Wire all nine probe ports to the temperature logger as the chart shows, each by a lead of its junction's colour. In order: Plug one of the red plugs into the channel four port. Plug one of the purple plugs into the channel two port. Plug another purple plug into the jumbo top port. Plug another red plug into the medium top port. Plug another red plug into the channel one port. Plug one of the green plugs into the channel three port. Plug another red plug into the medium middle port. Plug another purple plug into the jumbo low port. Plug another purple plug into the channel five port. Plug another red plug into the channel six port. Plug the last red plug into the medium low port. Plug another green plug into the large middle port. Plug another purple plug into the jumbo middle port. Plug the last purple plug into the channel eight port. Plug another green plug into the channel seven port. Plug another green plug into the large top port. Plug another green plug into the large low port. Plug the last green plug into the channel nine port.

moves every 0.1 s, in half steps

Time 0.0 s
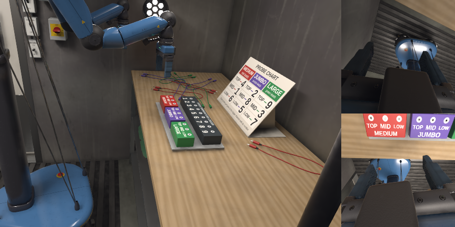C526 R505594539500600500539500408094e434554507 L441594654500600500539500408094e380558608

hold
B501500497
B502502490
B504504481
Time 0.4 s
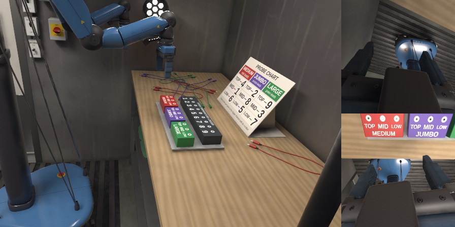C526 R505594537500600500537500407094e434554506 L444594653500600500537500407094e381558608

B506505472
B509506463
B511507454
B513508446
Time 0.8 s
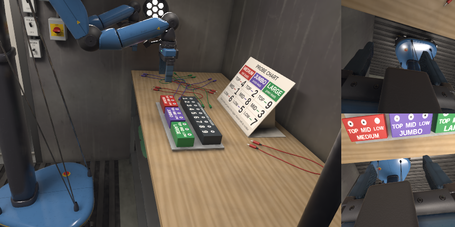C526 R508594522500600500525500403094e433554501 L461594645500600500525500403094e392558609

L502500499 B514510440
B515511434
B516511429
B517511425
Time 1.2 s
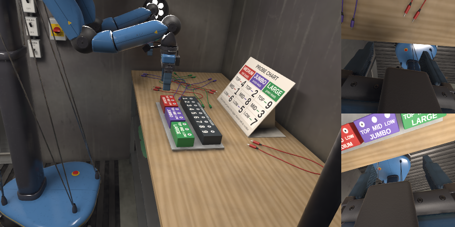C526 R508594501500600500507500400094e431554493 L484594630500600500507500400094e411558606

B518512422
B519512420
B519512421
B518512422
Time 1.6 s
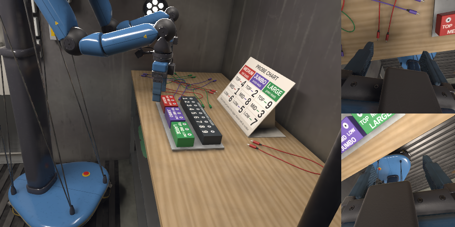C526 R501594469500600500480500402094e425554483 L513594600500600500480500402094e434558598

B517512423
B517512426
B516511431
B514510437
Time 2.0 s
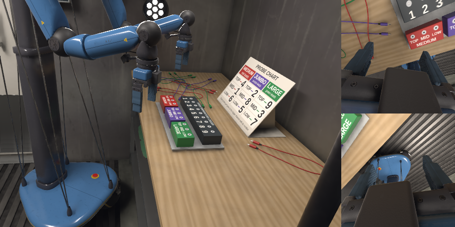C526 R489594446500600500459500409094e418554476 L530594571500600500459500409094e453558586

B513509443
B512508450
R498498501 B510507458
B507506467
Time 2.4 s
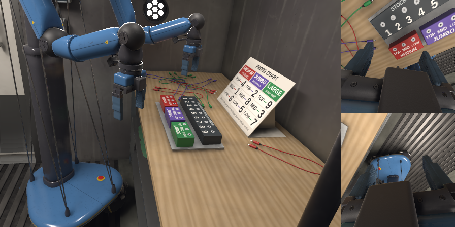C526 R480594433500600500447500415094e412554472 L537594551500600500447500415094e464558575

B505504476
B503502485
hold
hold
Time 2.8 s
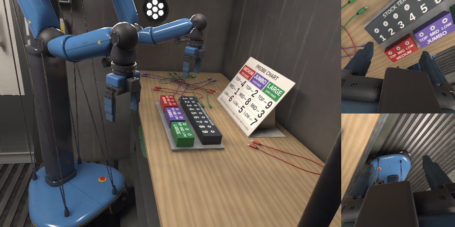C526 R476594428500600500443500418094e410554471 L538594544500600500443500418094e467558571

hold
hold
hold
R494486494498502497460
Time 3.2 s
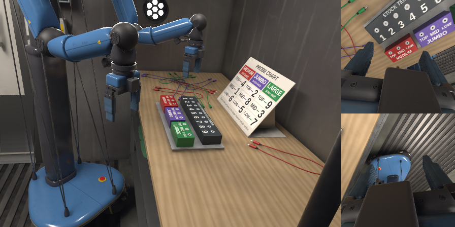C526 R476594429500600500443500418094e410554471 L538594544500600500443500418094e467558571

R487472489495502491460 L499500503500500500460
R479458484490504487460 L494506515501498502460
R475448480487506482500 L488514532504496502460
R472440475484508477500 L485522550505494504500
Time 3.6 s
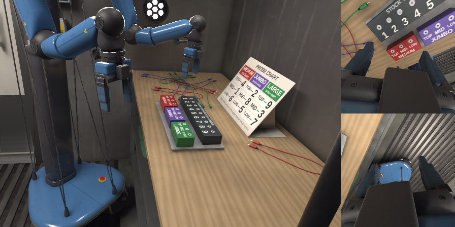C526 R471584424512599492440501420071e405556472 L537596549498600502445500417089e465559573

R470434471480508472460 L482528565507490505500
R470428467474510466463 L477538582512486509460
R470424467470512464500 L473546594514484513460
R469420465467514461500 L467552604516482516500
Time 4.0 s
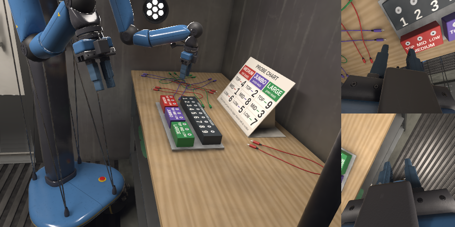C526 R464567417535589470434501425027e395561476 L531606568490599510454504411031e461561577

R465416462464514461500 L465554609518480520500
R464412461462514462500 L464554608518480524500
R464412461460514463500 L465554605517482530500
R463414463462512466500 L466552595514484533500
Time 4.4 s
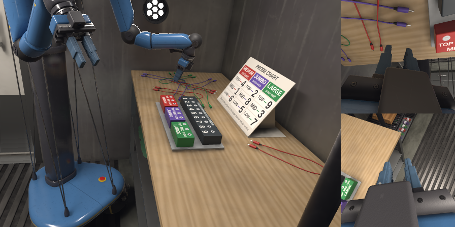C526 R456548409553563444427501432027e384564484 L523618592468593519466507406027e462561582

R464416465465512471500 L468548582511486535500
R466424469470510476500 L471540567506488535500
R468436472476508482500 L474532552504488535500
R473446476483506487500 L475526542502490531500
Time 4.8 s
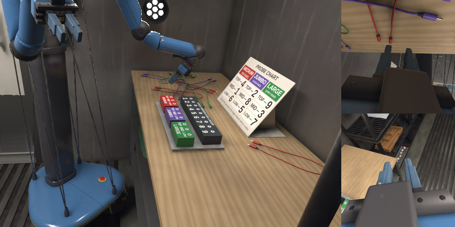C526 R449532403558541429423500437027e379565488 L517627605442580518474503403027e473556587

R479458484488504491500 L476524539501492527500
R490476490493504495500 L478526533501494518500
L480530530501496511500
L482528522501498506500
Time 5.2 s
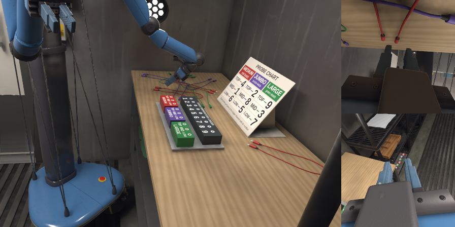C526 R447528401557536427421500438027e379565487 L512633613432571515478500402027e484550592

R498500501 L487524514
L492514507500500500500
hold
L500500500500500500500
